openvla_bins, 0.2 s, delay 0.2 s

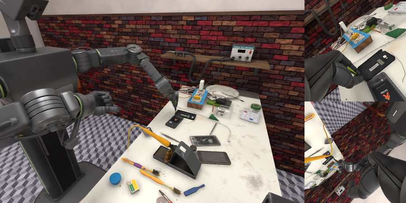R -102 18 471, 89 1 46, -46 -15 88, 16, tips 14 20 91, 14 59 92, 5 37 62, -8 34 56, -18 33 50. L 147 27 954, 16 89 43, -55 44 -71, 0, tips 14 -29 104, 14 -46 106, 5 -38 53, -8 -34 48, -17 -32 45. Camera 558, 0 -88 -48

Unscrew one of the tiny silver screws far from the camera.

128 128 128 128 128 128 49 128 128 128 128 128 128 128 128 128 128 128 128 128 128 128 128 125 127 129 155 142 0 128 128 128 128 128 128 128 128 128 128 128 128 128 128 128
